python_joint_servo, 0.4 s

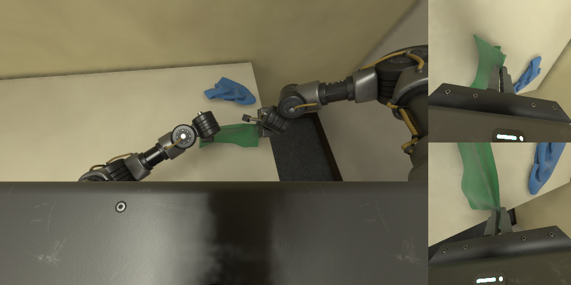R joints 73 28 -121 101 -41 -44 59, 506 -196 296, 42 3 -91, 90 7 42, 7. L joints 22 8 -57 94 -5 -87 157, 486 31 295, 43 3 -90, 90 8 43, 5. Torso joints 944. Base. Head 0 66. Camera 110 0 995, 41 0 -91, 0 -100 0
right.servo_j([1.281, 0.482, -2.115, 1.771, -0.709, -0.769, 1.029])
right.gripper.move(0.007)
left.servo_j([0.383, 0.131, -0.988, 1.637, -0.088, -1.524, 2.732])
left.gripper.move(0.005)
torso.move(0.944)
base.move(0.000, 0.000, 0.000)
head.move(0.000, 1.151)

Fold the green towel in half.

right.servo_j([1.317, 0.479, -2.121, 1.743, -0.634, -0.803, 0.971])
right.gripper.move(0.008)
left.servo_j([0.472, 0.151, -1.072, 1.611, 0.081, -1.482, 2.647])
left.gripper.move(0.002)
head.move(0.001, 1.150)
